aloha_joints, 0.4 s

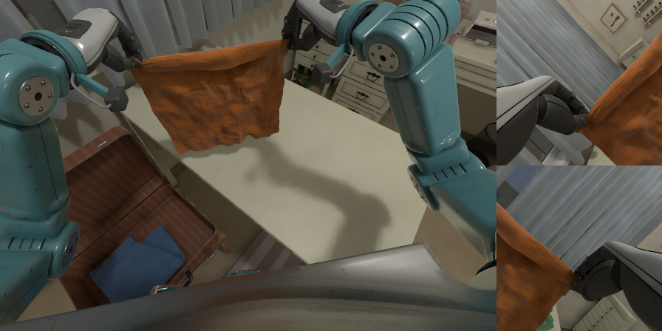R joints 44 33 -21 132 25 -79 29, 534 -170 1155, 56 16 -81, 78 22 59, 0, tips 15 45 122, 20 56 125, 4 53 123. L joints 42 17 -20 133 13 -87 22, 530 135 1153, 57 -14 -81, -79 20 -59, 0, tips 14 -44 123, 21 -53 125, 5 -53 124. Torso joints 336. Base. Head -10 58. Camera 126 -12 1377, 52 -9 -85, -17 -99 0
[0.730, 0.295, -0.348, 2.314, 0.224, -1.518, 0.378, 0.00, 0.014, -0.044, 0.123, 0.021, -0.053, 0.125, 0.005, -0.053, 0.124, 0.764, 0.568, -0.360, 2.301, 0.437, -1.373, 0.511, 0.00, 0.015, 0.045, 0.122, 0.020, 0.056, 0.125, 0.004, 0.053, 0.123, 0.336, 0.000, 0.000, 0.000, -0.173, 1.012]

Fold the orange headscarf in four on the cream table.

[0.676, 0.353, -0.261, 2.404, 0.325, -1.492, 0.356, 0.00, 0.020, -0.076, 0.104, 0.019, -0.031, 0.113, 0.005, -0.043, 0.118, 0.751, 0.540, -0.388, 2.408, 0.325, -1.457, 0.574, 0.00, 0.020, 0.075, 0.104, 0.020, 0.032, 0.113, 0.005, 0.046, 0.119, 0.336, 0.000, 0.000, 0.000, -0.173, 1.011]
